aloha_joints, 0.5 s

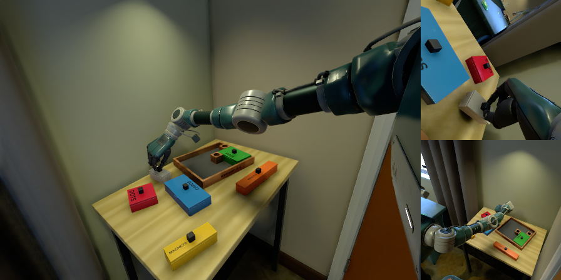R joints 65 18 -38 20 87 -68 -111, 741 -189 823, 36 3 -93, 5 100 5, 4, tips 15 32 124, 16 58 126, 6 44 70, -10 40 62, -21 39 56. Torso joints 696. Base. Camera 164 218 1211, 55 -74 -39, -81 -58 -6
[1.141, 0.309, -0.671, 0.345, 1.510, -1.185, -1.940, 0.04, 0.015, 0.032, 0.124, 0.016, 0.058, 0.126, 0.006, 0.044, 0.070, -0.010, 0.040, 0.062, -0.021, 0.039, 0.056, 0.696, 0.000, 0.000, 0.000]

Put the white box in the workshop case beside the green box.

[1.000, 0.578, -0.733, 0.928, 1.450, -1.072, -1.367, 0.00, 0.016, 0.044, 0.121, 0.018, 0.046, 0.122, 0.006, 0.044, 0.064, -0.010, 0.041, 0.057, -0.021, 0.040, 0.052, 0.696, 0.000, 0.000, 0.000]
